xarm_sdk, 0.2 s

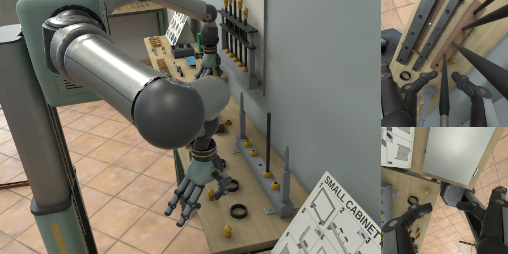R 316 -295 999, 0 0 -100, -93 -37 0, 44, tips 0 -32 129, 23 96 135, 0 30 131, -23 102 129. L 533 499 990, 0 0 -100, 87 50 0, 27, tips 0 23 145, 23 -103 129, 0 -22 147, -23 -100 132. Base. Camera 178 -1009 1618, 14 87 -48, 98 -20 -8
right.set_servo_cartesian([316.1, -294.9, 998.9, 179.9, 0.2, -68.2])
right.set_gripper_position(294)
right.move_thumb(0.0, -31.8, 129.0)
right.move_index(23.0, 96.3, 134.6)
right.move_middle(0.0, 29.5, 130.9)
right.move_ring(-23.0, 102.2, 129.3)
left.set_servo_cartesian([532.8, 498.9, 989.6, -179.8, -0.2, 120.0])
left.set_gripper_position(183)
left.move_thumb(0.0, 23.3, 145.0)
left.move_index(23.0, -102.6, 129.1)
left.move_middle(0.0, -21.5, 146.6)
left.move_ring(-23.0, -99.8, 131.7)
base.move(0.0, 0.0, 0.0)

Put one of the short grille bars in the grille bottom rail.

right.set_servo_cartesian([315.7, -295.1, 999.0, 180.0, 0.2, -68.2])
right.set_gripper_position(297)
right.move_thumb(0.0, -32.0, 129.5)
right.move_index(23.0, 100.3, 130.7)
right.move_middle(0.0, 30.1, 130.7)
right.move_ring(-23.0, 101.8, 129.9)
left.set_servo_cartesian([532.0, 498.2, 982.5, -179.9, 0.0, 120.0])
left.set_gripper_position(184)
left.move_thumb(0.0, 23.6, 145.3)
left.move_index(23.0, -103.0, 129.4)
left.move_middle(0.0, -21.9, 146.7)
left.move_ring(-23.0, -103.9, 127.6)
base.move(0.1, -0.1, 0.0)
